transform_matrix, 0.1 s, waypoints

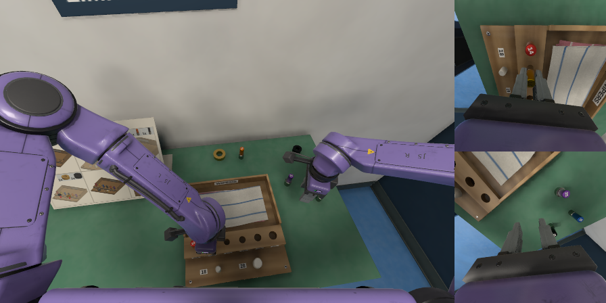R 381 -240 147, 0 0 -100, 96 -29 0, 36. L 255 51 77, 0 0 -100, 100 -4 0, 17. Base. Head 0 54. Camera 123 0 712, 59 0 -81, 0 -100 0
right matrix: 0.294 0.956 0.000 0.381 0.956 -0.294 0.002 -0.240 0.002 0.000 -1.000 0.147; gripper: 0.036
left matrix: 0.041 0.999 -0.001 0.255 0.999 -0.041 0.000 0.051 0.000 -0.001 -1.000 0.077; gripper: 0.017
base: 0.000 0.000 0.000
head: 0.002 0.941

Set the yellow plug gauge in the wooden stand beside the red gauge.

right matrix: 0.294 0.956 0.008 0.380 0.956 -0.294 0.015 -0.239 0.016 0.004 -1.000 0.147
left matrix: 0.041 0.999 0.000 0.255 0.999 -0.041 -0.001 0.051 -0.001 0.000 -1.000 0.060; gripper: 0.000
head: 0.017 0.932
